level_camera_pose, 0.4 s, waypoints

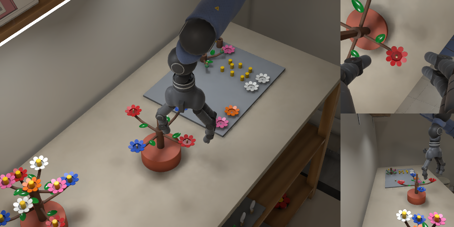R 13 1202 1123, 3 100 -1, 97 -4 -23, 100, tips 0 -62 177, 15 61 178, -15 61 178. Base. Camera 1390, -2 71 70, 100 3 0
R503801531503600499597496477100t500500500i500500500m500500500 B500500500

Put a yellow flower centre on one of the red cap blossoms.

R503801531503600499597496477152t500470500i500530500m500530500
